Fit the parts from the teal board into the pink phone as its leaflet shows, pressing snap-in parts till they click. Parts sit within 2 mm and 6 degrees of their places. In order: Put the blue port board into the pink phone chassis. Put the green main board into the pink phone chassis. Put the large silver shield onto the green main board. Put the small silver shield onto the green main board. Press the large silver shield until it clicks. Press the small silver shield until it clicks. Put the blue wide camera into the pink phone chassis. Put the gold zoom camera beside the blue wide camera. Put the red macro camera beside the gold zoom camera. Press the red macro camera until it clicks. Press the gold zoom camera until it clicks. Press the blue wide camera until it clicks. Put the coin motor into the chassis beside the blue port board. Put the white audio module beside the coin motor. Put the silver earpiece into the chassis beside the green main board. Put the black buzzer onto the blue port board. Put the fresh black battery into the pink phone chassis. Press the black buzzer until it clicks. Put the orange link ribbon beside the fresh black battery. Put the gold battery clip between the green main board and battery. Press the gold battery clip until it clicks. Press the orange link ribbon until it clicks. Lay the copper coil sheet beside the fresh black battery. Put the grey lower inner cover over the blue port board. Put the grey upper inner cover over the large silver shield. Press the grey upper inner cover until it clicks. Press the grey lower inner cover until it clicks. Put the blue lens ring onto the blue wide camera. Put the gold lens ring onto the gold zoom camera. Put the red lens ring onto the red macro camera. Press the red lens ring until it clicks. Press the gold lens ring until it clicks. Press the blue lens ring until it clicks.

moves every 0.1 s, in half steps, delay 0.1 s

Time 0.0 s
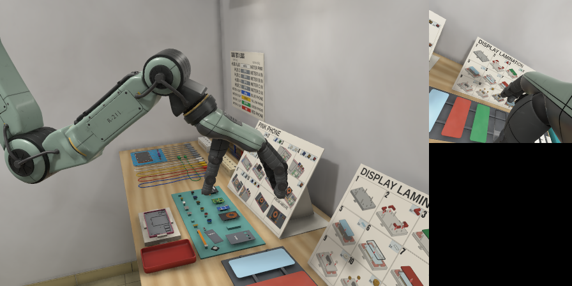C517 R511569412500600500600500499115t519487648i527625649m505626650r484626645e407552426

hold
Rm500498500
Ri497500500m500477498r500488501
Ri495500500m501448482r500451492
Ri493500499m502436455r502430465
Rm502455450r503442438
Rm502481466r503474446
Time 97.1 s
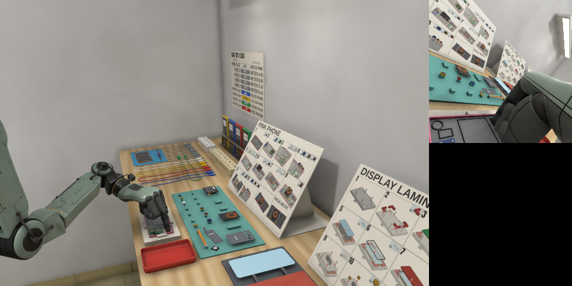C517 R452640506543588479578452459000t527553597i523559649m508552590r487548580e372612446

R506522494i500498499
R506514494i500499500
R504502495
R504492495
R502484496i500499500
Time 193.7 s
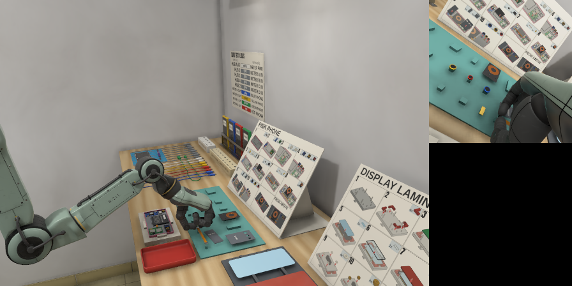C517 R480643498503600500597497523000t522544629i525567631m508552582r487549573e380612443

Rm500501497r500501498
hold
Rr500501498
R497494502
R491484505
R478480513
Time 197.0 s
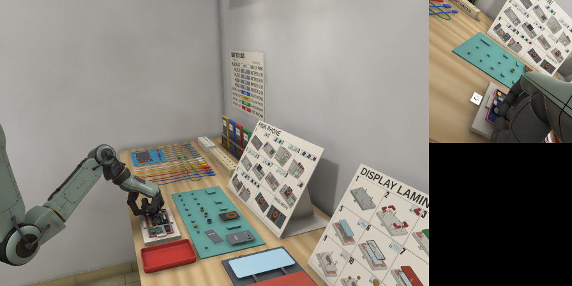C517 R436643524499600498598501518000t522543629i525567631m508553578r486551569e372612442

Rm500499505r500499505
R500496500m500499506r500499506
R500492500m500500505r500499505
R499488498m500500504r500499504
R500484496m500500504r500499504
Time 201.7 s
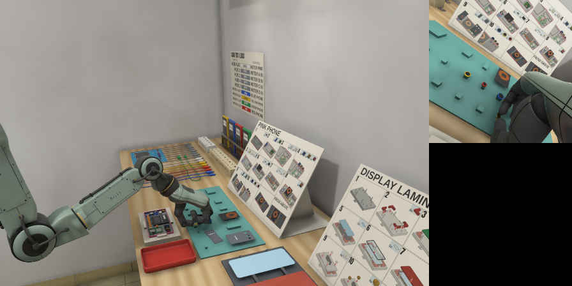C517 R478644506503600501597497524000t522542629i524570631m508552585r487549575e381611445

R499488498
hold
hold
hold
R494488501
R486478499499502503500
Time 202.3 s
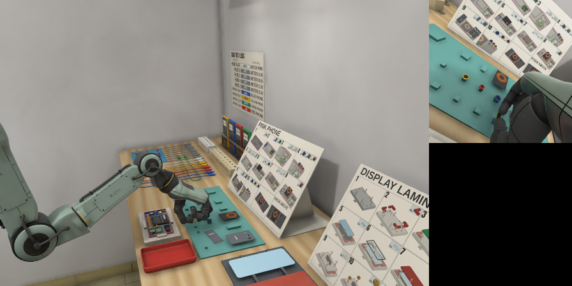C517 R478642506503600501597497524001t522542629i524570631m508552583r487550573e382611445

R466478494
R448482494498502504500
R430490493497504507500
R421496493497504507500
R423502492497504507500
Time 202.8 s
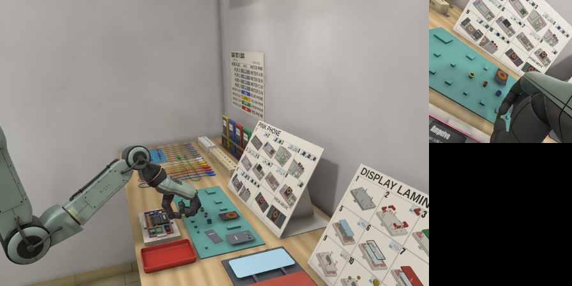C517 R466637505500600499598500521001t522542629i524570631m508552583r487550573e377612443

R430508493498504508500
R443516494
R460522496499502505500
R477524497
R490520499498502504500
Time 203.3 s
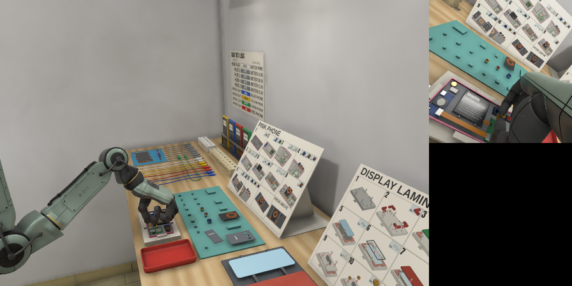C517 R449640503495600498598505518001t522542629i524570631m508552583r487550573e368613436

R496512500
hold
hold
hold
R500500500501496497500
R500502500
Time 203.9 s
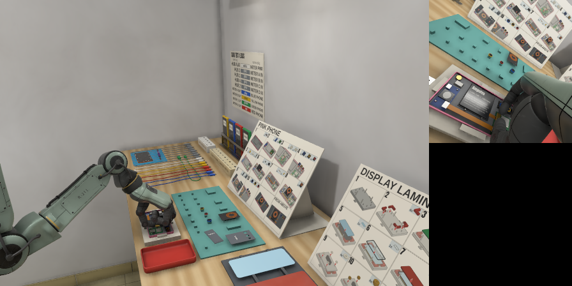C517 R447643503493600497598507517001t522542629i524570631m508552583r487550573e368613435

R500504500501498497500
R500504500t500502499i500498499m500500499
Rt500501500i500499500m500500499
Rt500499500i500501500m500500501
Rm500500501
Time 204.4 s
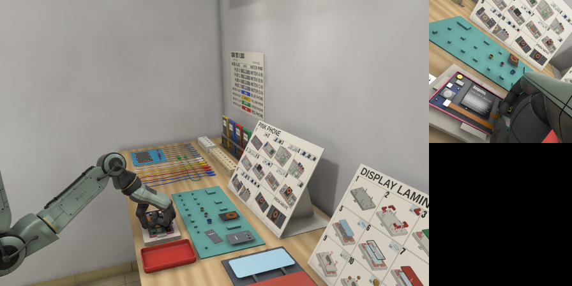C517 R448643503496600497598505519001t522541629i524570631m508552582r487550573e367613434

Rt500498500i500502500
hold
Rt500499500
R500496500
R500490500i499501500
R501480497t500501500m500500502r500499502
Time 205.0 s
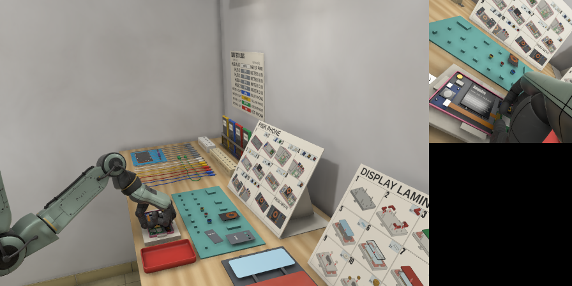C517 R448643503496600497598505519003t522540629i524572631m508552583r487550573e367613434

R501472495i500501500m500500503r500499504
R501470495m500499504r500499505
R500472496i500500499m500500503
R501484497i500499499m500500503r500500502
R502494499m500501502
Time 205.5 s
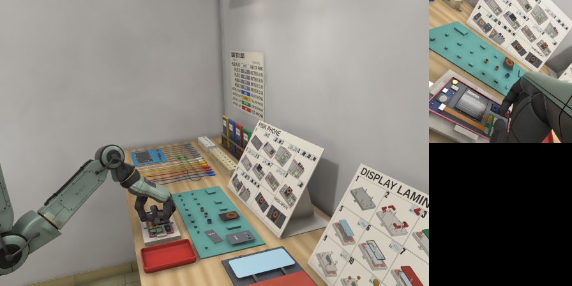C517 R448636501496600497598505519003t522540629i524573631m508551587r487548578e368613435

Rr500500501
hold
Ri500500501
Rt515505502i499507504m499500506r500500502
Rt541524499i498543512m498513538r500499519
Rt553544486i503578500m496565560r496530556
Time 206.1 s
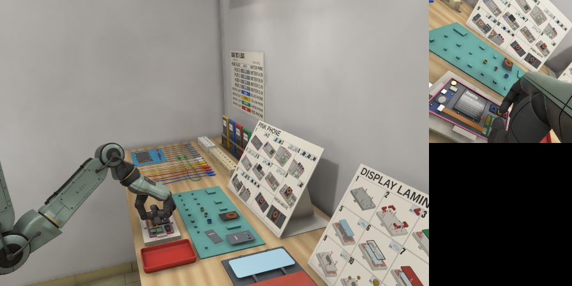C517 R448636501496600497598505519003t532543631i523578634m508552594r487548581e368613435

Rt541559469i509581482m498617532r492592554
Rt509560461i509547479m500613490r492616518
Rt493542469i508516489m501565471r496587483
Rt490519485i504507494m501513490
Rt495501501i499493507m500491508r499510490
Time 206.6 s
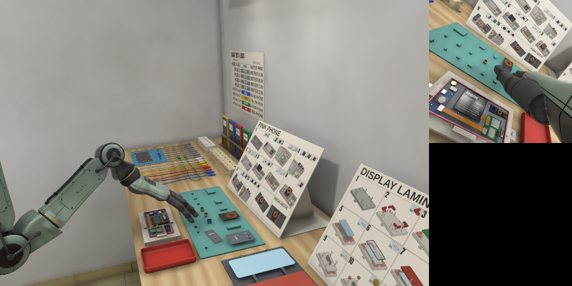C517 R448636501496600497598505519033t576621589i533665623m505681625r478665626e368613435

Rt497483512i490457527m499444525r500477514
Rt487466517i489416532m500395501r504415517
Rt473453510i494407516m502395461r508386476
Rt461449496m503437445r508415444
Rt472468492i501474496r504468446
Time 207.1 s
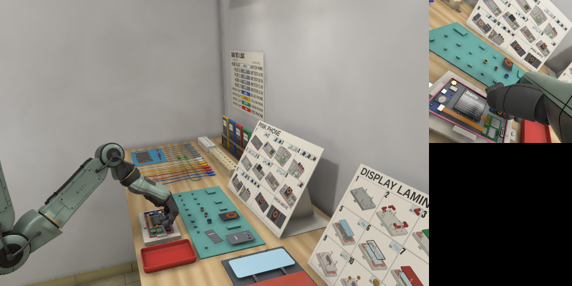C517 R448636501495600497598505519000t552582605i522575653m506561616r485561620e368613435

Rt485483494i500496499
Rt493496497i501494498m501499493r500500492
Rt498498498i501493498r500500497
R498496501502506492500t498498499m500500496
R495494503504512484500t498498499i500499500
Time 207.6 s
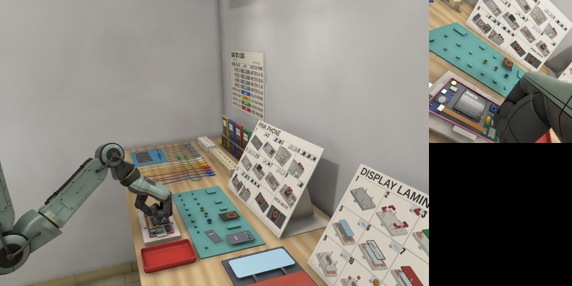C517 R448635501496600498598504518000t530555597i523559649m508553591r486548580e368613435

R490496503503516477500i500499500
R489498504503520475500t498499500
R488500507502520473500t499500500
R490504506502520473500
R491508505501520474500
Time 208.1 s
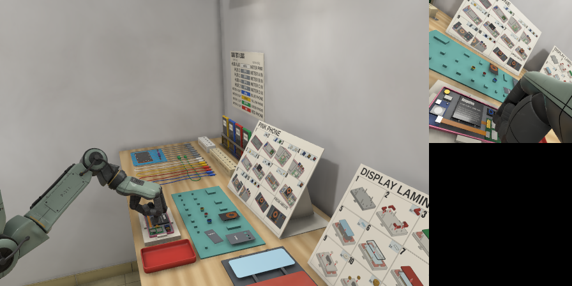C517 R446635503519598499598481501000t527553597i523558649m508553590r487548580e364612429

R491510505498520473500
R493510504498520473500
R495510503498518478500
R497510502499514482500
R498508501498512485500
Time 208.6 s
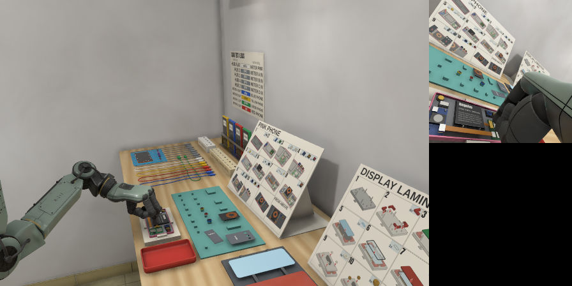C517 R445637503541591493589458484000t527553597i523558649m508553590r487548580e366612428

R499510503
R500512500499502498500
R500516500
R500520500
R500518500i500499500
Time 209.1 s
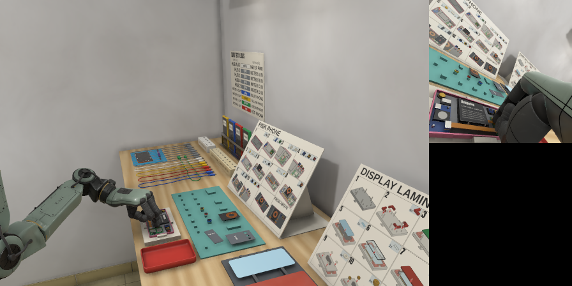C517 R445640504546588490586452481000t527553597i523558649m508553590r487548580e367612429

R501522497i500498499
R502524499
R502524499
R503524498
hold
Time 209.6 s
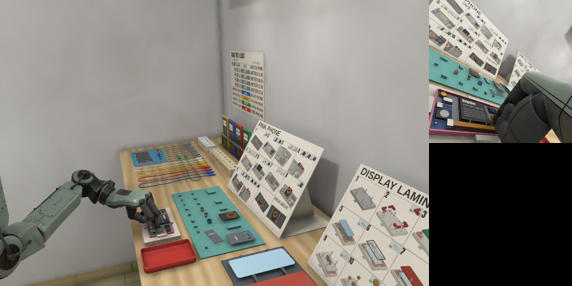C517 R445640504547588491585452480000t527553597i523559649m508553590r487548580e367612429

R503514498i501497499
R503504498
R503492498
R498484501i500499500
R488482512
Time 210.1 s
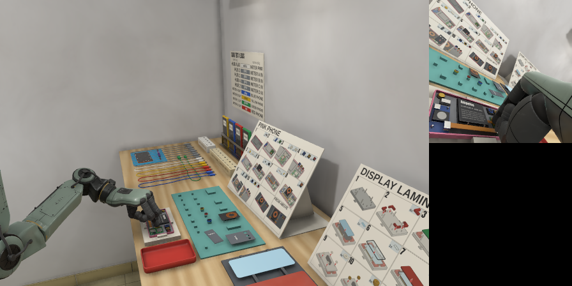C517 R445639503546588490586453481000t527552597i524556649m508553590r487548580e366613429

R479486524
R475494532i500501500
R469500535
R474504530
R481506523i499502501
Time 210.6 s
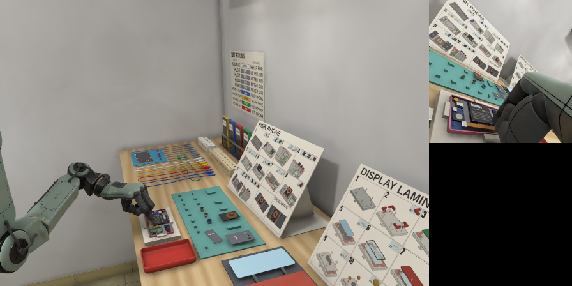C517 R439637511546588490586453481000t527552597i524556649m508553590r487548580e368613434

R490510511
R497514502
R500518500i500501500
R500518500
R500518500
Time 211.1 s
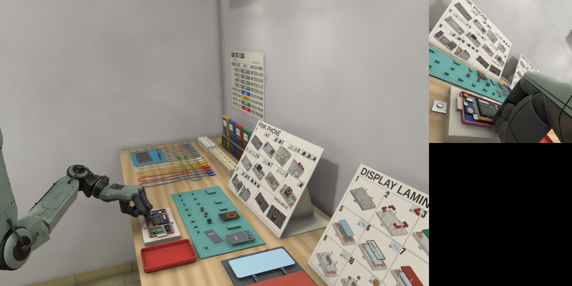C517 R437640513546588490586453481000t527553597i523557649m508553590r487548580e369613436

R502522499i500501501
R502524499
R503526498i500499500
Ri500498499
R506524499i501496499
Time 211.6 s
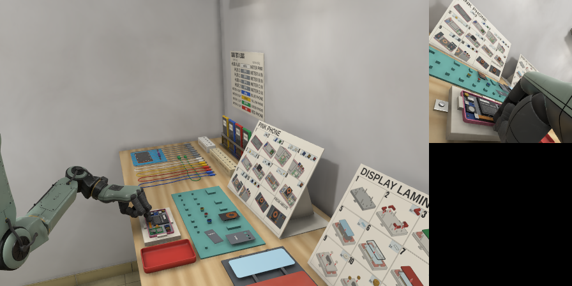C517 R436640513547588491585452480000t527553597i523561650m508553590r487548580e369613436

R506516499i500499500
R508504498
R505492497i501495498
R503484498
R502486499
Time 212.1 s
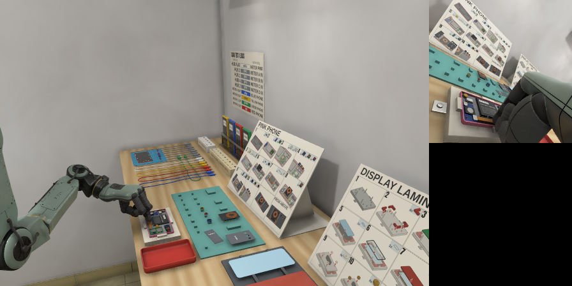C517 R437639513546588490586453481000t527553596i523557649m508553590r487548580e369613436

Ri500501501
hold
hold
R502492499502500508500
R502484496504500519500
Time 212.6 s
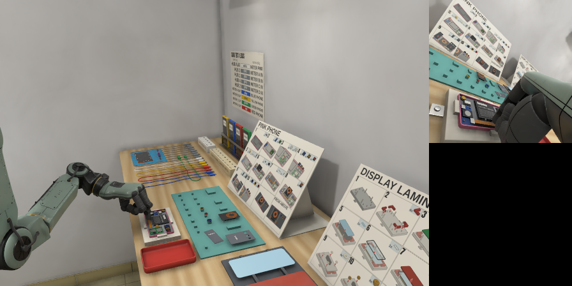C517 R437638513545589490587454481000t527553597i524557649m508553590r487548580e369613436

R505478492505500525500
R509478488505500527500
R512484481506500529500
R512490477506500529500
R510494478505500525500
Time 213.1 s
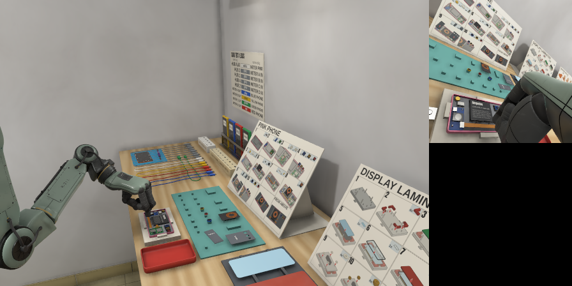C517 R438633510521598495595478479000t527553597i524557649m508553590r487548580e369613438

R510498478504500523500
R508500481505500520500
R506500487504500514500
R505500492500500507500
hold
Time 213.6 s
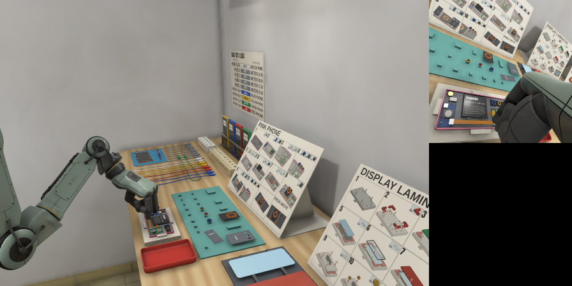C517 R440633505503600500598497479000t527553597i524557649m508553590r487548580e370613438

R500500500500500500500
hold
hold
Rt499500509i498510503
Rt497490534i496532505
Rt494462550i496548503
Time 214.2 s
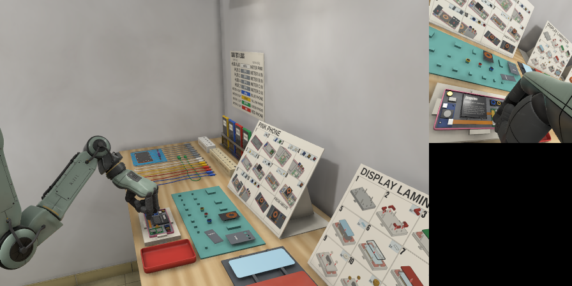C517 R440633505503600500598497479000t527553603i522564651m508553590r487548580e370613439

Rt494441539i498554496
Rt496448516i500540494
Rt498469500
Rt499487498i500510497
hold
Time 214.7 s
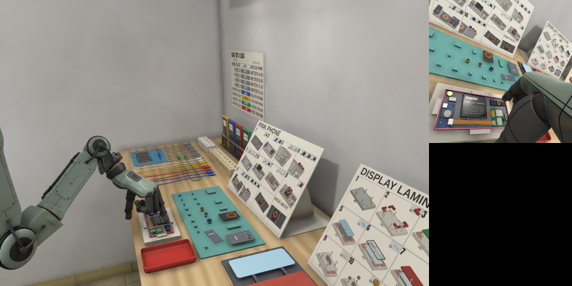C517 R440633505503600500598497479077t520490648i520619650m508553590r487548580e370613439

hold
hold
hold
R510494501500490500500t500507501i499497500
R524490504500480500500t500511501i500493500
R535492507500472500500t500513501i500492500
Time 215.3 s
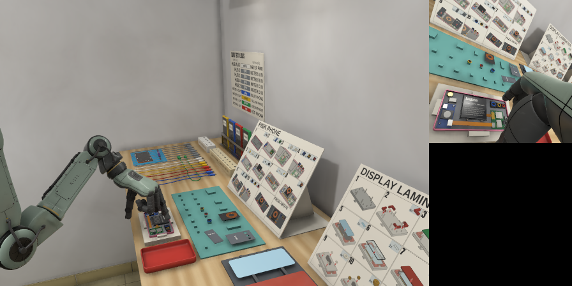C517 R441632505503600500599497484075t519491648i519618650m508553590r487548580e370613439

R540494509500466500500t500511500i500492499
R543496509500464500500t500511500i500492500
R543496509502464499500t500510499i500491500
R544496511502464499500t500510495i500490495
R546498510502464499500t501511487i500490489
